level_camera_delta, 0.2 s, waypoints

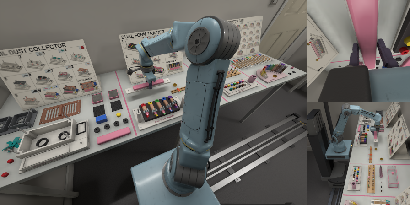R -37 427 539, 0 100 0, 39 0 -92, 39. Base. Camera 502, 0 75 66, 100 0 0

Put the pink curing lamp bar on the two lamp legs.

R520470454499500500490 B500500500
